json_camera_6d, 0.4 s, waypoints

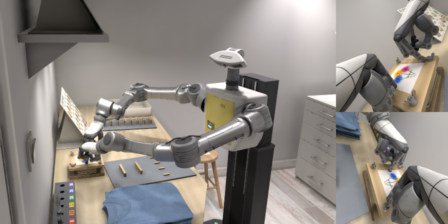R -367 196 1668, -2 95 30, -49 25 -84, 0, tips 23 48 87, 19 51 134, 7 47 80, -11 43 71. L -382 237 1563, -31 81 49, 85 47 -24, 0, tips 22 -47 87, 18 -55 135, 7 -47 81, -11 -44 71. Base. Camera 772, 2 -95 -30
{"right": {"position": [-0.367, 0.196, 1.668], "rotation": [0.873, 0.160, -0.461, -0.488, 0.252, -0.836], "gripper": 0.000, "thumb": [0.023, 0.048, 0.087], "index": [0.019, 0.051, 0.134], "middle": [0.007, 0.047, 0.080], "ring": [-0.011, 0.043, 0.071]}, "left": {"position": [-0.382, 0.237, 1.563], "rotation": [0.428, -0.345, 0.835, 0.850, 0.468, -0.242], "gripper": 0.000, "thumb": [0.022, -0.047, 0.087], "index": [0.018, -0.055, 0.135], "middle": [0.007, -0.047, 0.081], "ring": [-0.011, -0.044, 0.071]}, "base": [0.000, 0.000, 0.000]}

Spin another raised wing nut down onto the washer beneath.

{"right": {"position": [-0.372, 0.191, 1.692], "rotation": [0.870, 0.165, -0.464, -0.492, 0.252, -0.833], "gripper": 0.000, "thumb": [0.023, 0.048, 0.087], "index": [0.017, 0.055, 0.135], "middle": [0.007, 0.047, 0.081], "ring": [-0.010, 0.043, 0.071]}, "left": {"position": [-0.384, 0.255, 1.569], "rotation": [0.422, -0.346, 0.838, 0.860, 0.445, -0.250], "gripper": 0.000, "thumb": [0.023, -0.047, 0.087], "index": [0.016, -0.067, 0.137], "middle": [0.006, -0.047, 0.081], "ring": [-0.011, -0.044, 0.071]}, "base": [0.000, 0.000, 0.000]}
